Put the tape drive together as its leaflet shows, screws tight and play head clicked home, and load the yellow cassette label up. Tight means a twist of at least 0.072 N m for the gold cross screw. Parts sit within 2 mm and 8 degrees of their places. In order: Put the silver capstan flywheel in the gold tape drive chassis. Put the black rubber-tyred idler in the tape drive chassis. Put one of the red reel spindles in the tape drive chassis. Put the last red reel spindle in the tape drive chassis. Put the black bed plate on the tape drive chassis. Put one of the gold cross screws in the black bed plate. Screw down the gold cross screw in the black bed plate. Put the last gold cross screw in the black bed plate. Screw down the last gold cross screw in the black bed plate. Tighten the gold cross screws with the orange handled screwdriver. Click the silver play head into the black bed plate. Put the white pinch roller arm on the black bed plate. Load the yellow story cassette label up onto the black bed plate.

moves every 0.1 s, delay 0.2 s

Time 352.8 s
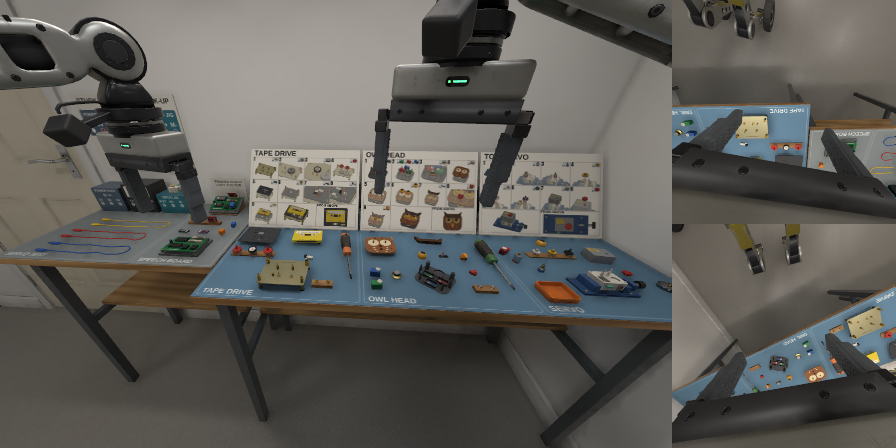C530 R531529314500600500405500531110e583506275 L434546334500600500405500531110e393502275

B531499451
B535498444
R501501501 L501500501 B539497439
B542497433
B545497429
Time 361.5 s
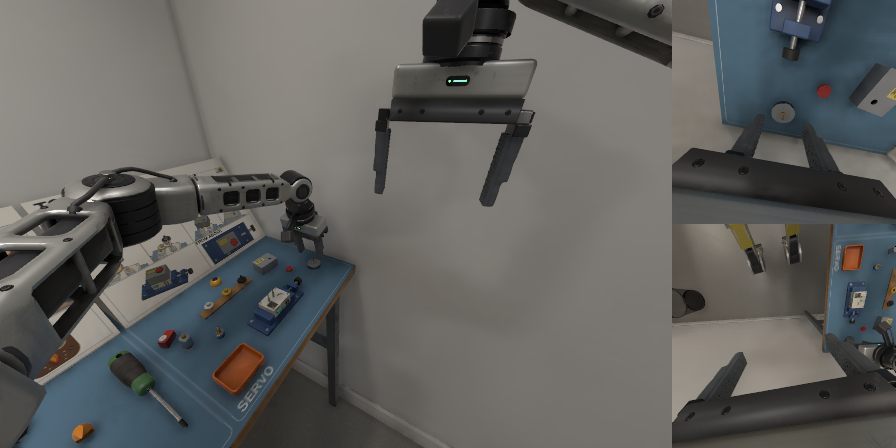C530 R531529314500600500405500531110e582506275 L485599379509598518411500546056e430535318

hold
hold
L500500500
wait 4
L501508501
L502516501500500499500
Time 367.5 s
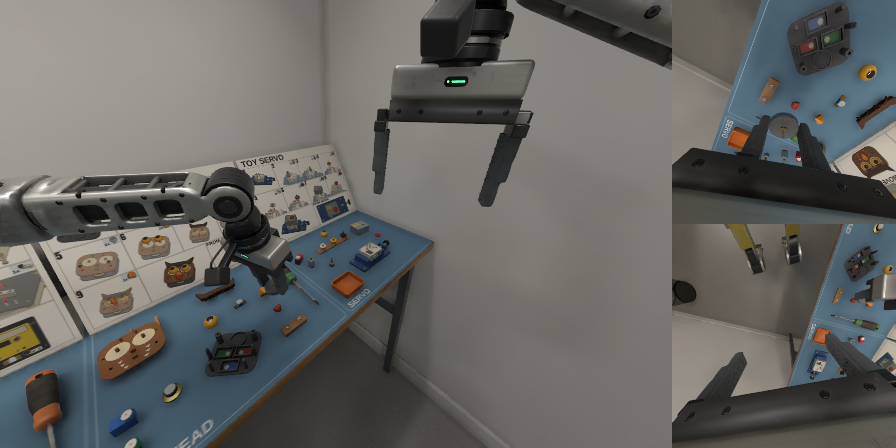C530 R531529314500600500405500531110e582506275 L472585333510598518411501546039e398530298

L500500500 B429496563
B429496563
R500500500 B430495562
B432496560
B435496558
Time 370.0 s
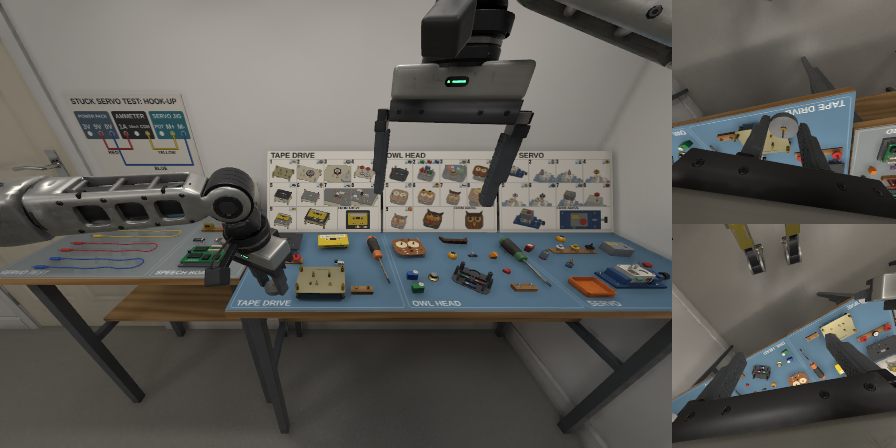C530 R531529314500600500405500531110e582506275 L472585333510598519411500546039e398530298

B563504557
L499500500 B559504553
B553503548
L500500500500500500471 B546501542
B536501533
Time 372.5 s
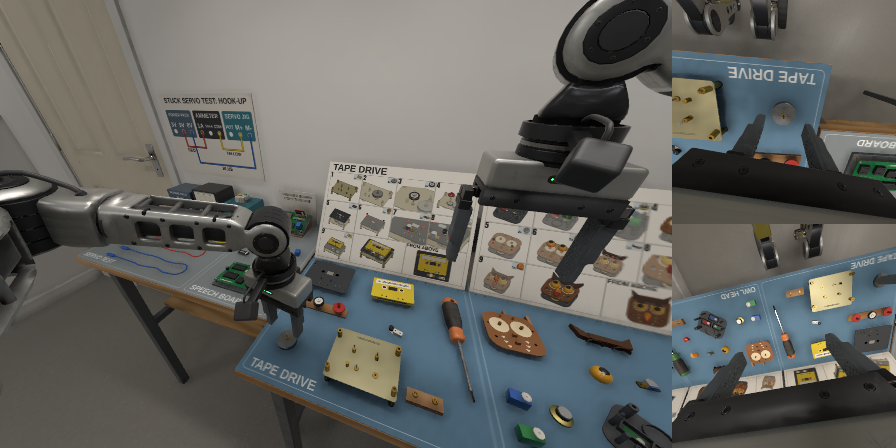C530 R559551303500600500405500530110e611511255 L478602321500600500411500546052e409533307

R537530485
R537530485
R537529485
R537529485
R537529485e514516466
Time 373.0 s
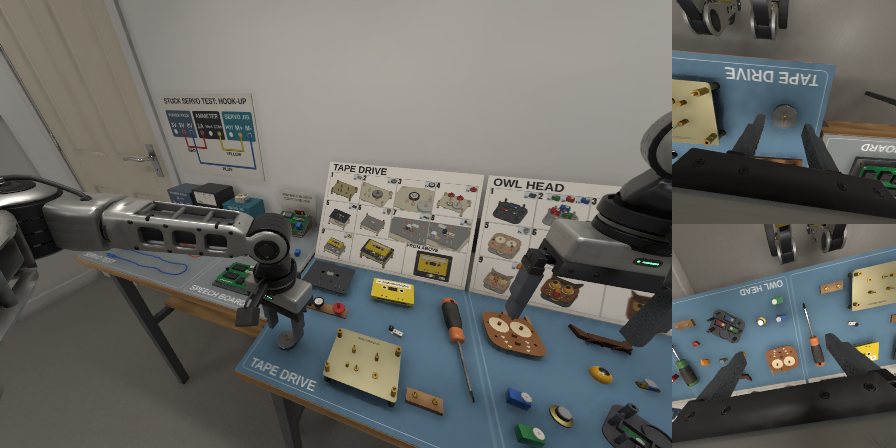C530 R579568295500600500405500530110e625523239 L478603321500600500411500546052e408534307

R535528485
R527522488
R519515492
R510508496
hold
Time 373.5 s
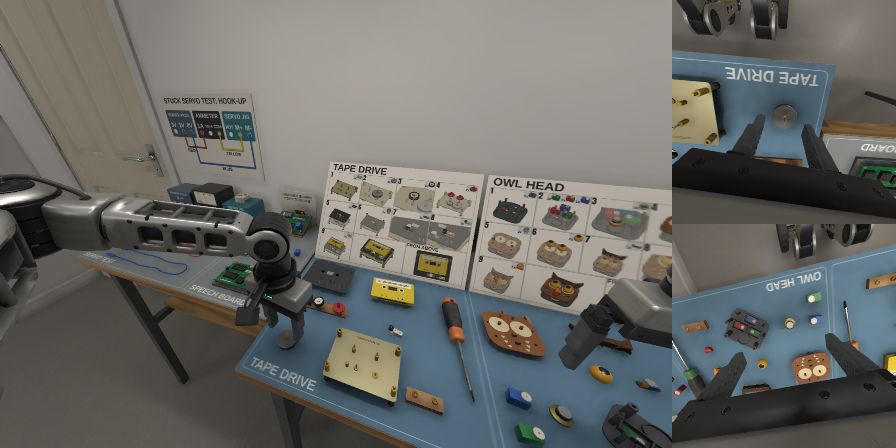C530 R596581288500600500405500530110e630530224 L478603321500600500411500546052e408533307

hold
R500499501
L500502500
L500509500
L499516499
L499518499
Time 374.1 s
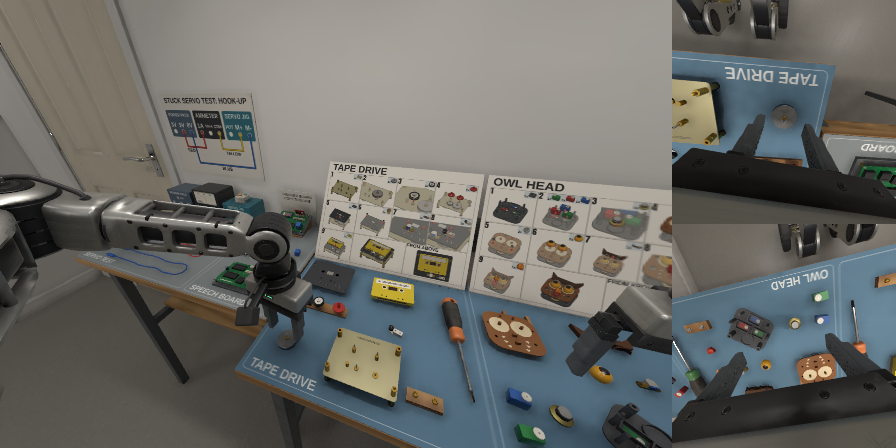C530 R597581288500600500405500530110e630530224 L478604321500600500411500546052e409534308

L500516500
L500509500
hold
L500500500
hold
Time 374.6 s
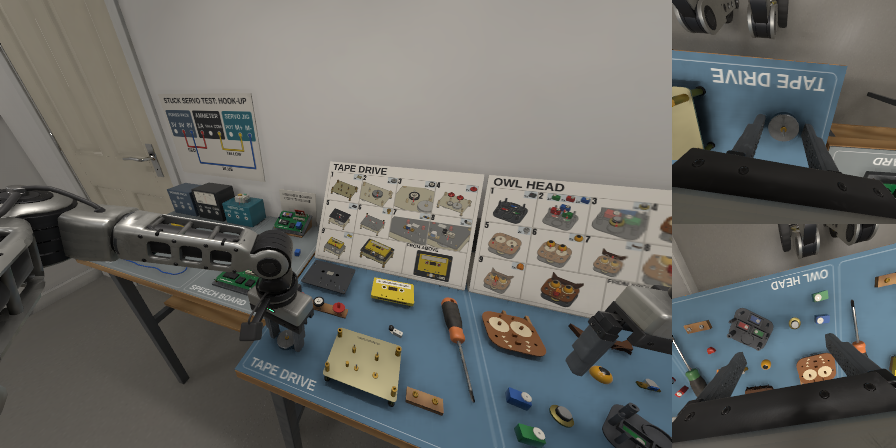C530 R597581288500600500405500531110e630530224 L478611321500600500411500546052e409537308

L500500500500500500460
L500500500500500500460
L500500500500500500460
L500500500500500500490
L500500500500500500490
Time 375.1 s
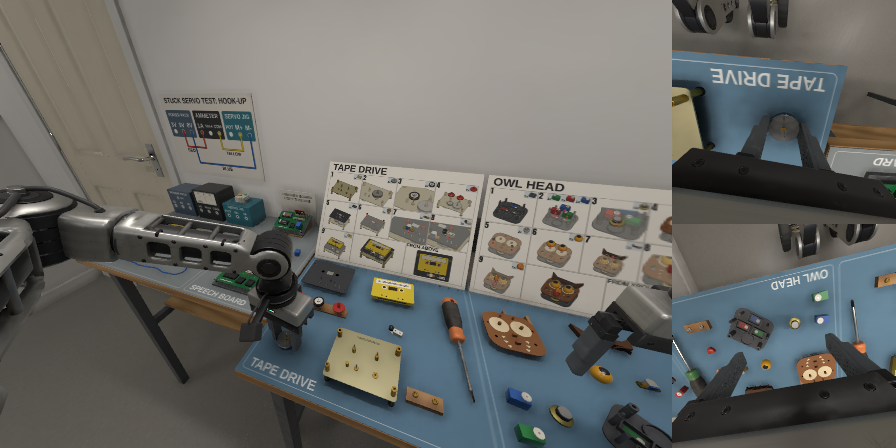C530 R597581288500600500405500531110e630530224 L478611321500600500411500546039e409537308

L500500500500500500490
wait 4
L500487500
L500474500
L503466499500498500500
L508464496500495501500e505484502
L522472490500487501500e518483510
L537484483500478500500e531486517
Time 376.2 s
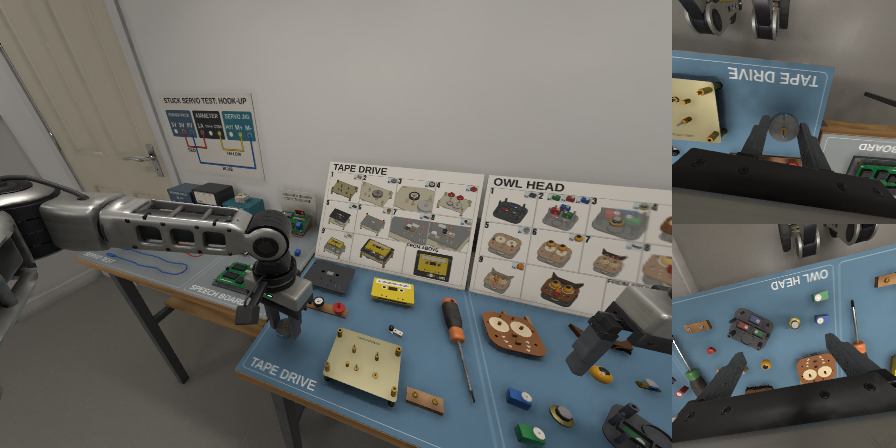C530 R597581288500600500405500531110e630530224 L479598320500600500409500542039e409532308

L544494479500472500500e541490520
L547498478500470499500
L548500478500469499500
L547501478500470499500
L545502478500471499500
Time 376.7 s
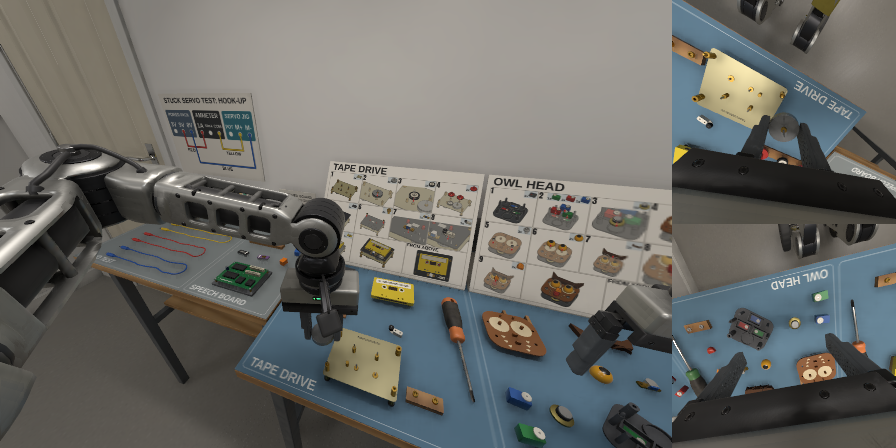C530 R597581288500600500405500531110e630530224 L502593309500600500400500493039e432526318

L541504481500474499500e546496504
L526510488500483499500e529501502
L511514495500492499500e514507501
L502511499
hold
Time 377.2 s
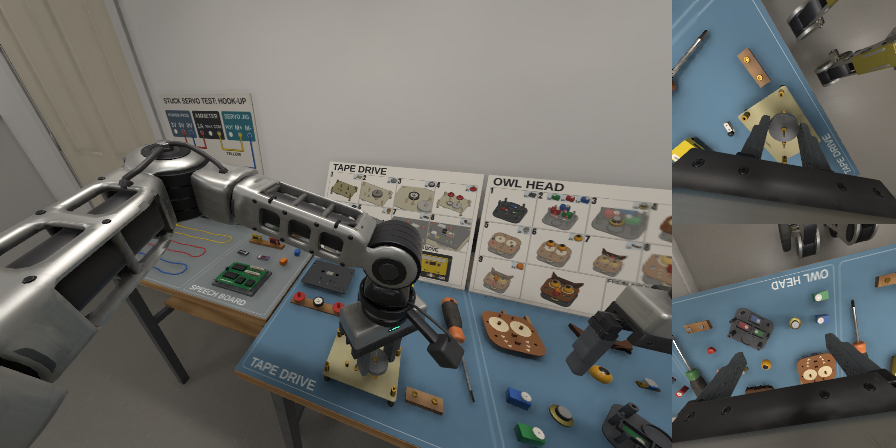C530 R597581288500600500405500531110e630530224 L520598301500600500410500457039e452527320

hold
hold
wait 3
L500503500499500500500
L500507500498500500500
L500508500
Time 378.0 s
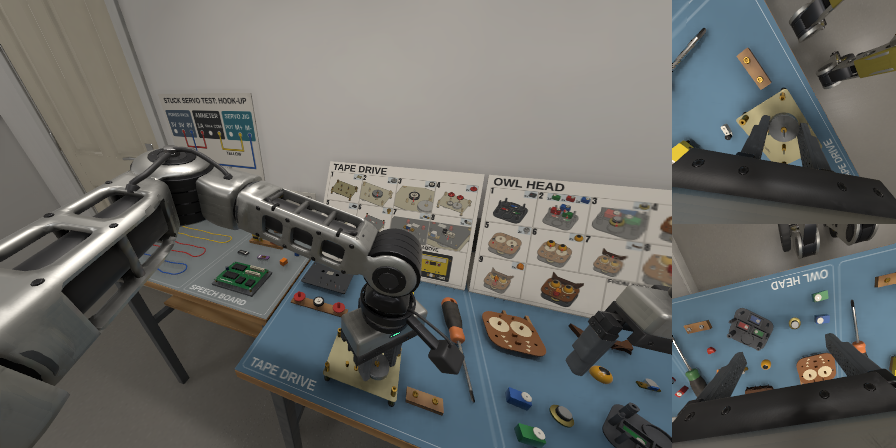C530 R597581288500600500405500531110e630530224 L520599301501600500410500457039e452528320

L500507500
L500504500
hold
hold
L500503499
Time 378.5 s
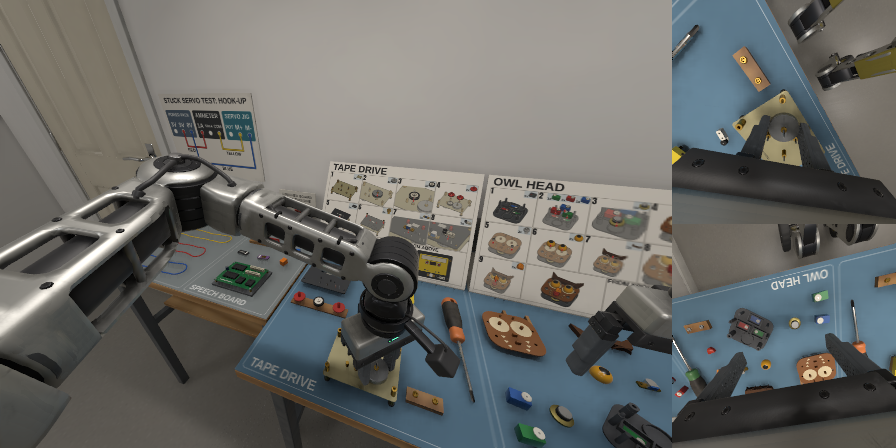C530 R597581288500600500405500531110e630530224 L520602301500600499410500457039e452530321

L500505499
L500506499
L500505500
L500504500
hold
hold
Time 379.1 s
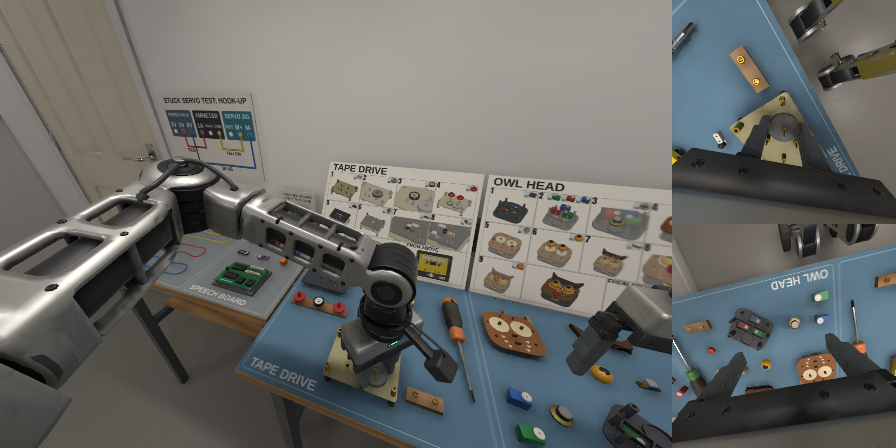C530 R597581288500600500405500531110e630530224 L520604301500600499410500457039e452531321

L500501500500500500514
L500501500500500500507
hold
hold
L500493500
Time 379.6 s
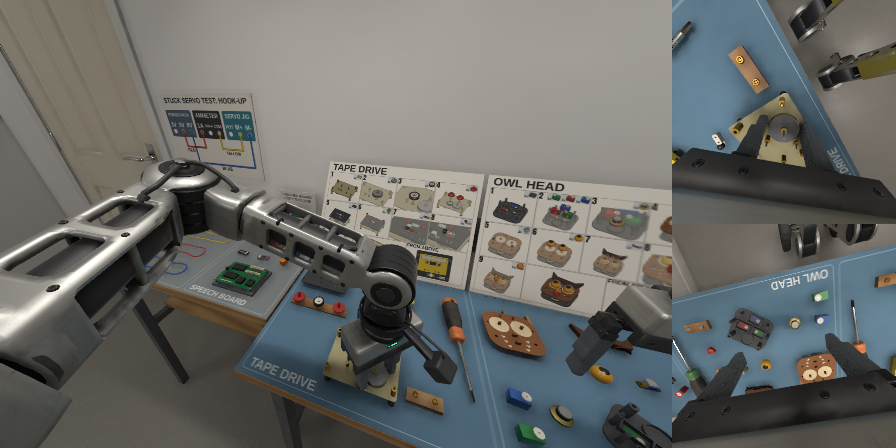C530 R597581288500600500405500531110e630530224 L520605301500600499410500457046e452532321

L500482500
L497476505500505500500
L491475513500513500503
L485481522500521500497
L481491530500528500500
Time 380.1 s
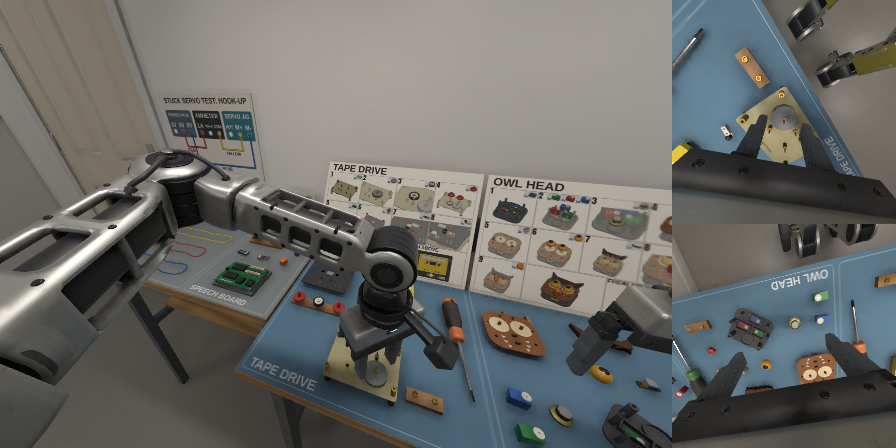C530 R597581288500600500405500531110e630530224 L518596304501600499406500465049e448527320

L479498534500532500496e475500497
L478501535500534500500
L478500534501534500500
L478500534501534500500
L478500535501534500496
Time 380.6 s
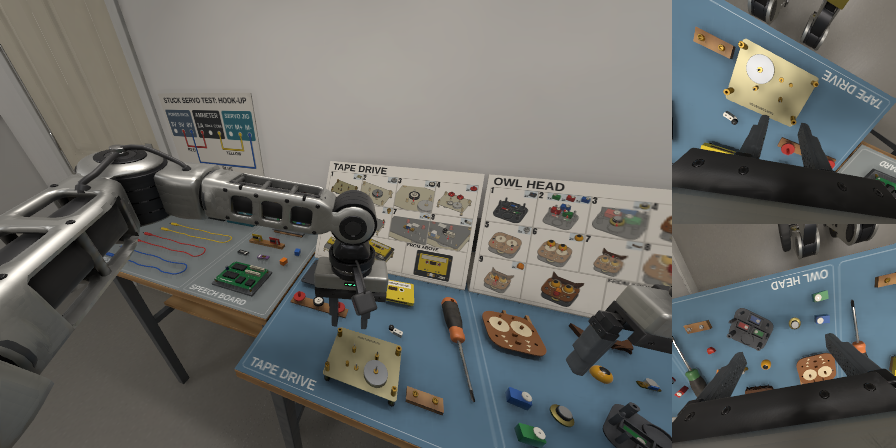C530 R597581288500600500405500531110e630530224 L506593321500600499403501523041e435528319

L478500535501534500500
L479502533501532500500e486502496
L480506531501530500500e490502497
L485510523501523500500
L492515512500512500500
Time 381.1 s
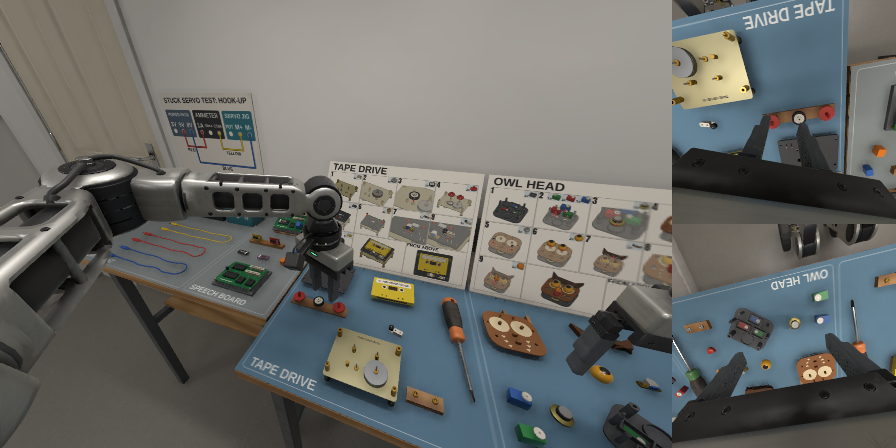C530 R597581288500600500405500531110e630530224 L495594340500600500433500575037e427531317

L498514504500504501503
hold
L500501500501500500496
L500500500
hold
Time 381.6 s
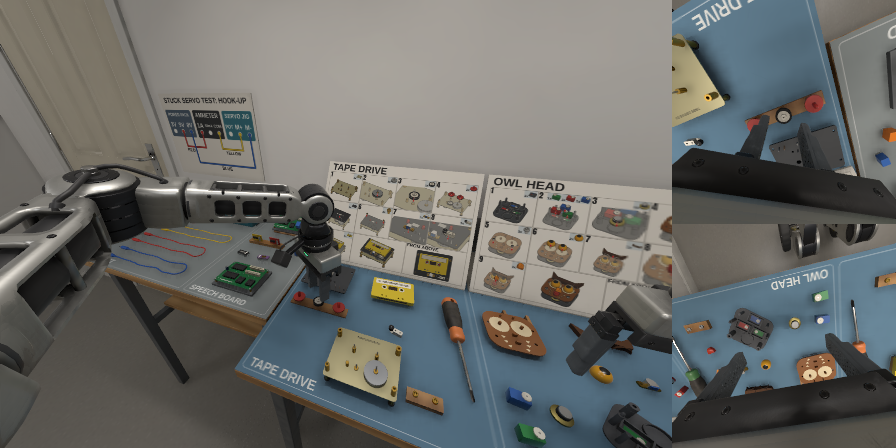C530 R597581288500600500405500531110e630530224 L493599343500600500442500582039e426533317

hold
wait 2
L500509499
L500518498499500500500
L499520498
L500515500
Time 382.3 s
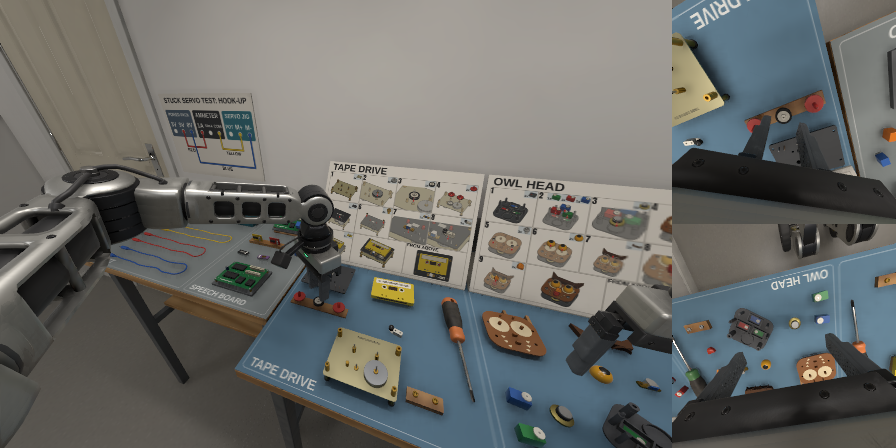C530 R597581288500600500405500531110e630530224 L493602343500600500442500581036e427535317

L500509500
hold
hold
L500499500500500500464
hold
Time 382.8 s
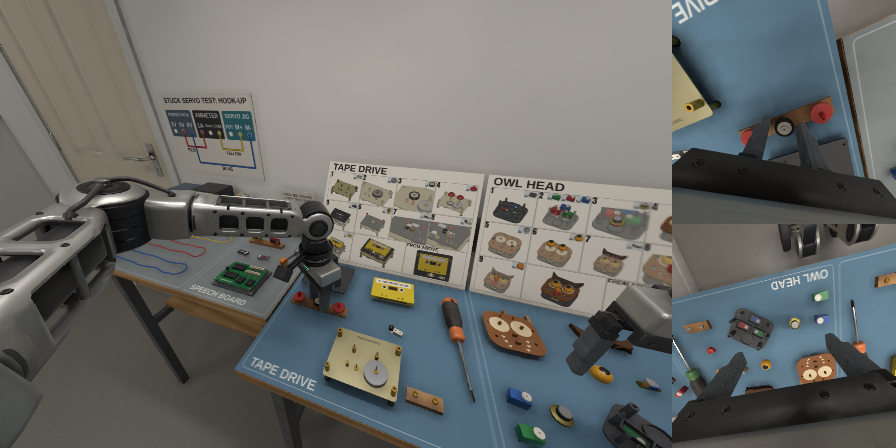C530 R597581288500600500405500531110e630530224 L493608342500600499442500581036e427537317

hold
hold
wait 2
L500487500
L501474498500501500500
L504468492500506500500
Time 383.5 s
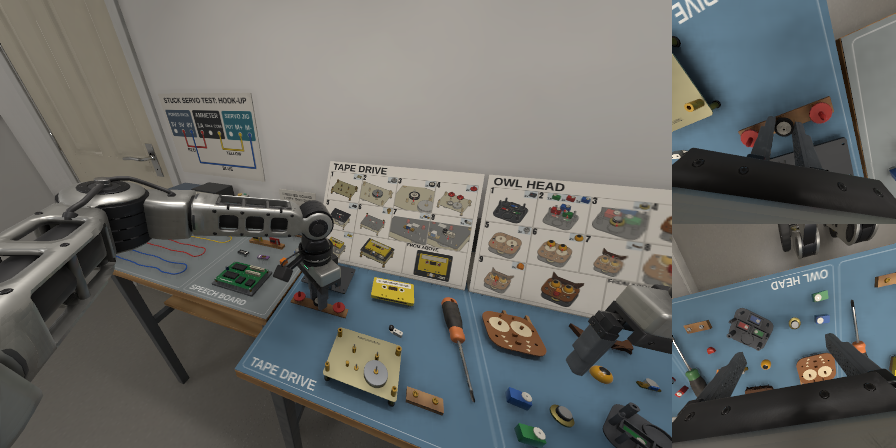C530 R597581288500600500405500531110e630530224 L492607342500600499442500581025e427536317

L507471484500514500500e501484499
L513481473500524500500
L518493463500531500500
L520499459500535500500
L520500459500536500500
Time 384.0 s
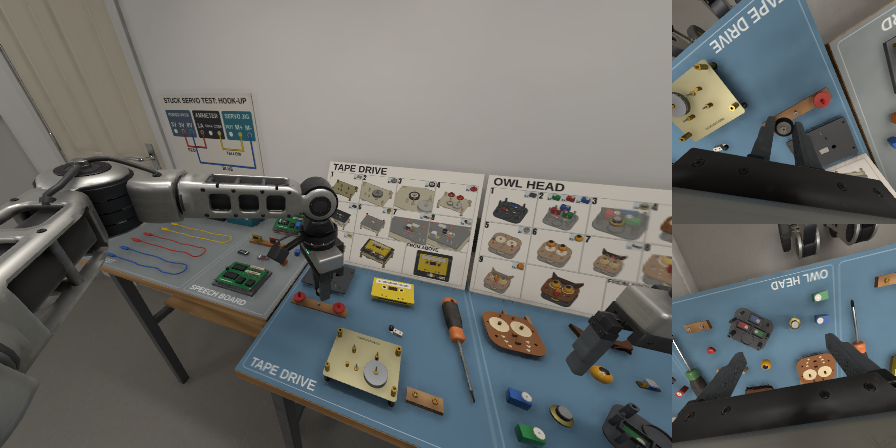C530 R597581288500600500405500531110e630530224 L497593333500600500466500594025e428531317

L521500459499535500500e520497505
L520501459499534501500e524495505
L518505463500531500500
L515510470500526500500
L509516482500516500500
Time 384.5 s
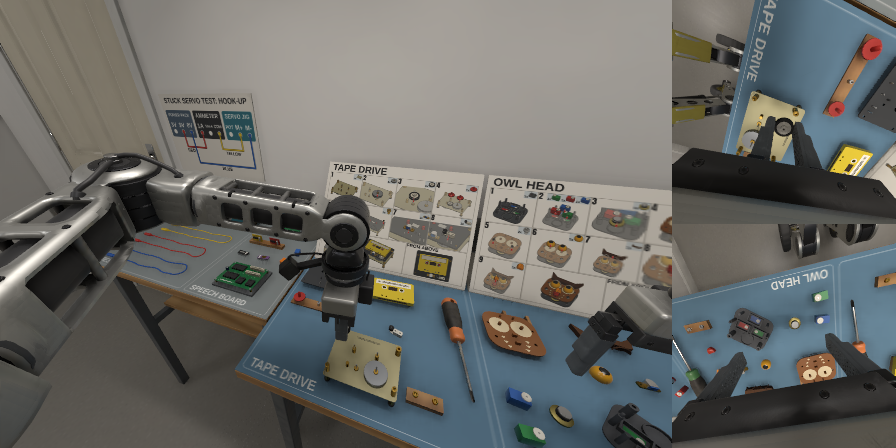C530 R597581288500600500405500531110e630530224 L508594311499600500531500595025e438530320

L504518492500507500500
L501512498
L500504500
hold
L500500500
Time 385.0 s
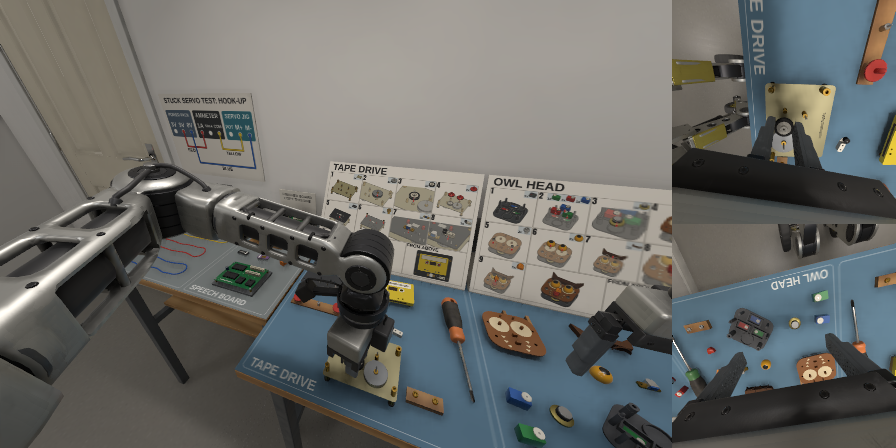C530 R597581288500600500405500531110e630530224 L512601304499600500550500586025e443533320

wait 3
L500502501
L500503501
L500503501499500499500
hold
L500500500500500500500
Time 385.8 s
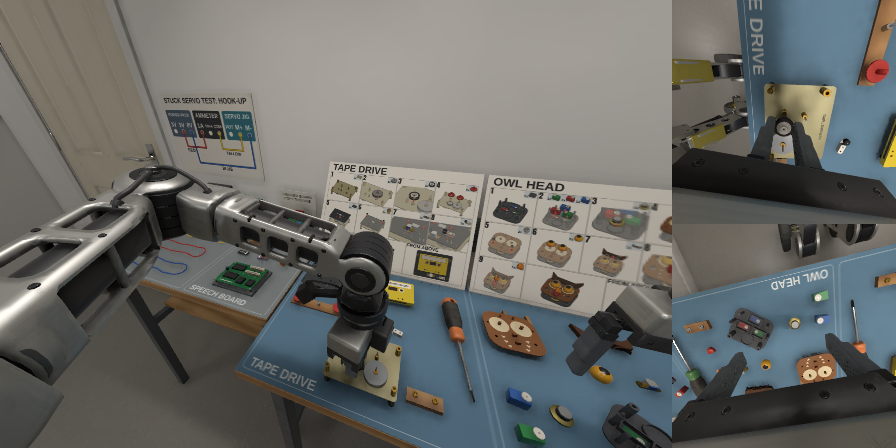C530 R597581288500600500405500531110e630530224 L512602304499600500550500587025e442534320

hold
hold
L499502500
L499505500
L500507500
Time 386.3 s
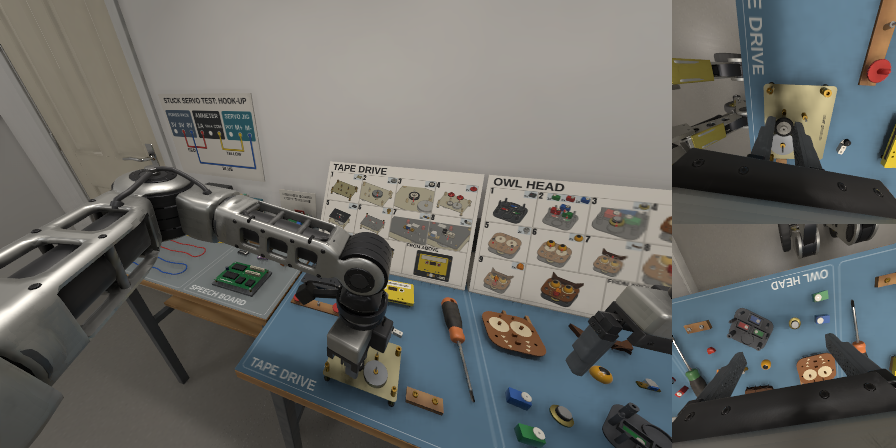C530 R597581288500600500405500531110e630530224 L512602304500600500550500587025e442534320

L500507500
hold
hold
hold
L500500500500500500515
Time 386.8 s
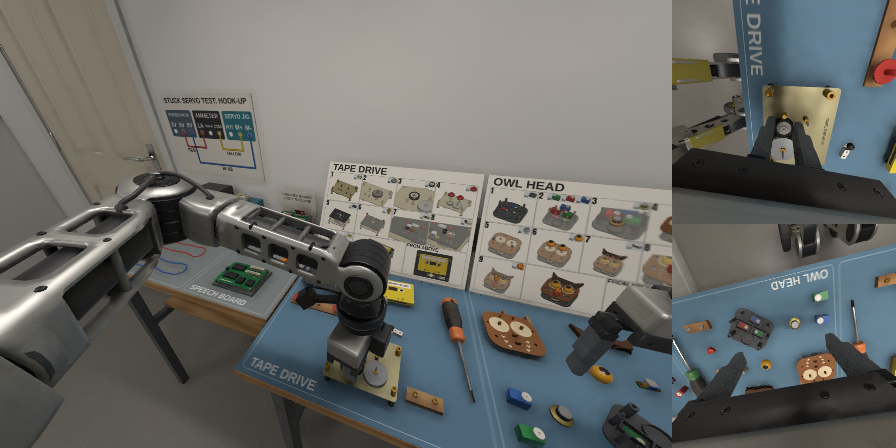C530 R597581288500600500405500531110e630530224 L512604304500600500550500587025e443536321

L500500500500500500505
hold
hold
L500494500
L499483500
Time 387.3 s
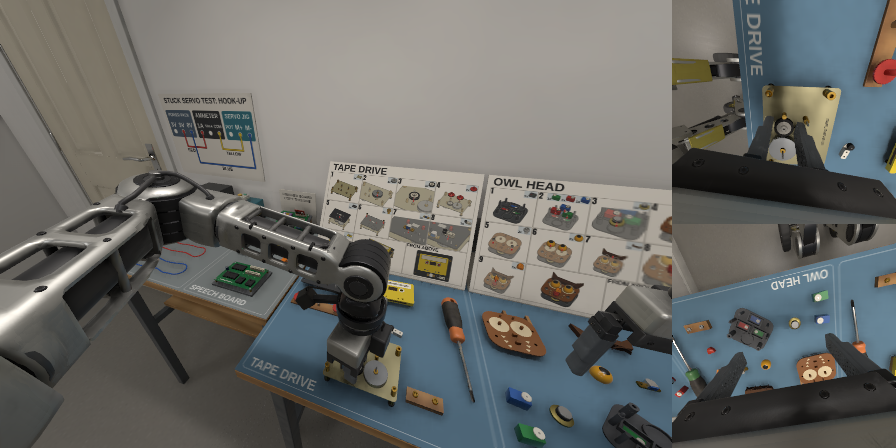C530 R597581288500600500405500531110e630530224 L512604304500600500550500587030e443536321

L495476507
L487476518500500500503
L480482529500500500496
L474492537e471496493
L471498540500500500496e471500492
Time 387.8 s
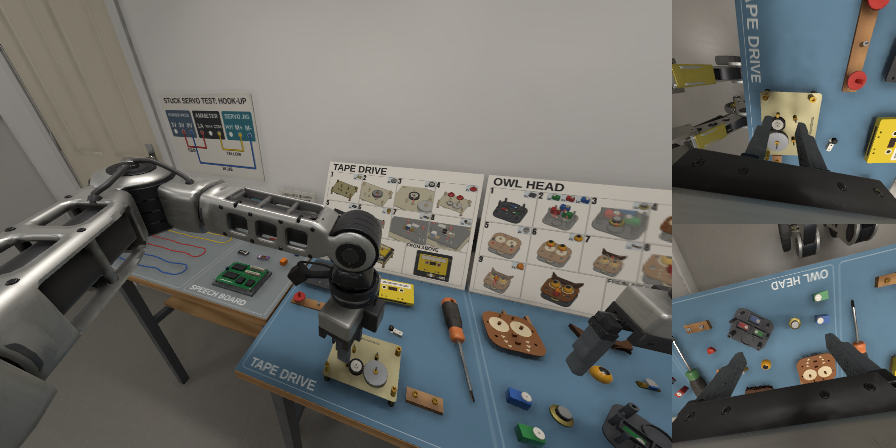C530 R597581288500600500405500531110e630530224 L506594312500600500550500587027e435531319

L470500542e472500491
L470501542
L470500542
L471500541500500500495
L472502539
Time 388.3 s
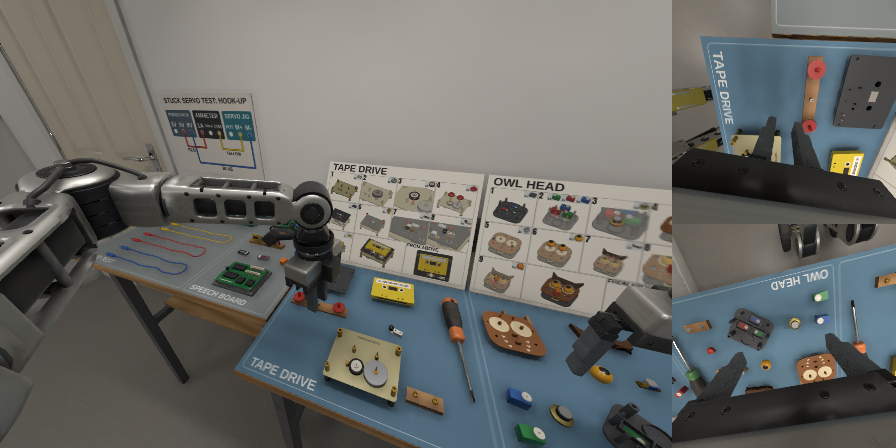C530 R597581288500600500405500531110e630530224 L490593334500600500550500587023e421532314

L478507530
L488513516
L497512506
L500506502
L500502500
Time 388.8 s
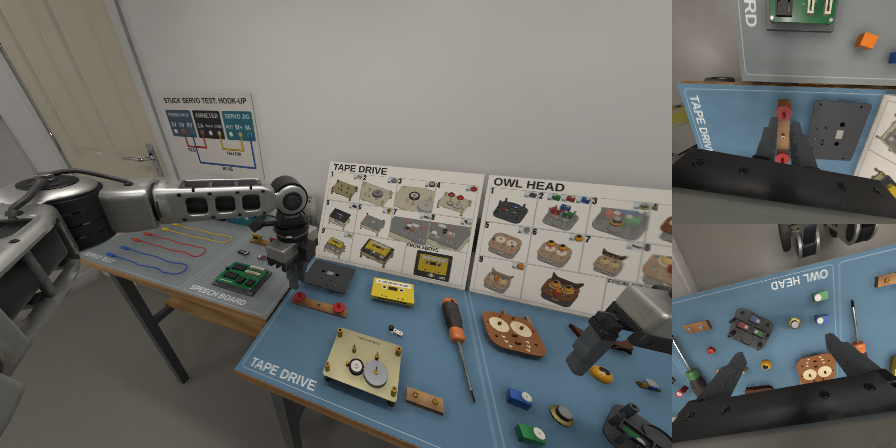C530 R597581288500600500405500531110e630530224 L481598347500600499550500587018e417535313

hold
hold
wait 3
L500508499501500500500
L500517499
L500519499
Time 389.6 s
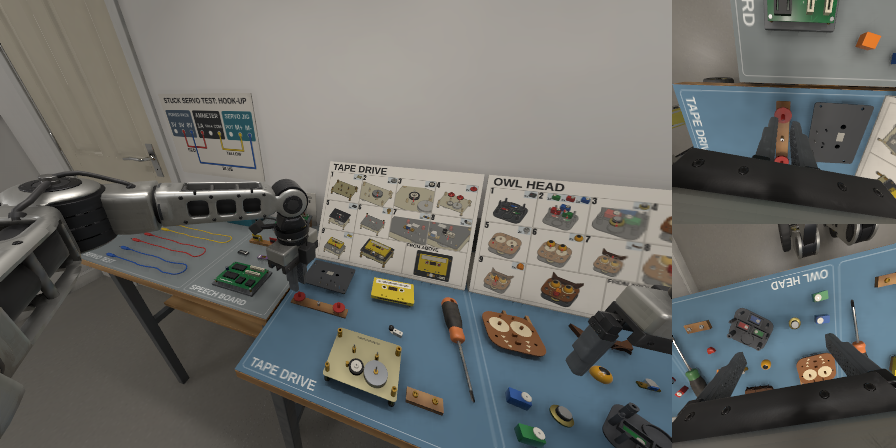C530 R597581288500600500405500531110e630530224 L481598347500600500550500587018e417535313

L501516500e504503502
L500509500
L500502500
hold
L500500500500500501482
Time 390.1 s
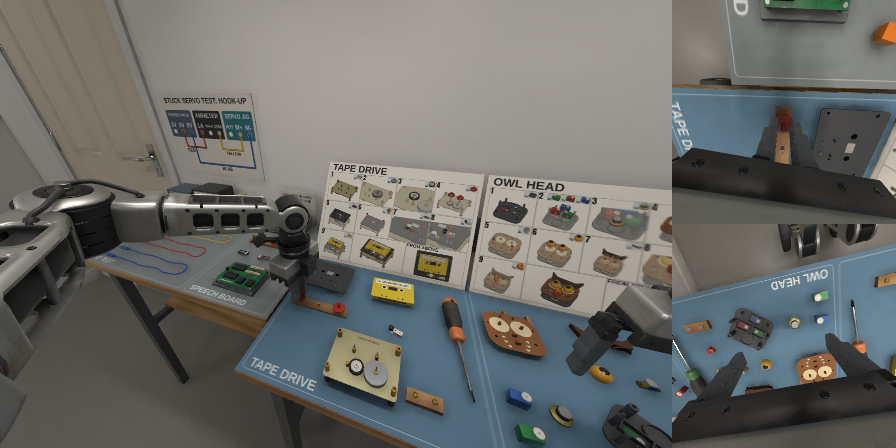C530 R597581288500600500405500531110e630530224 L481606347500600500550499587018e418537313

hold
hold
hold
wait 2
L500488500
L501477499
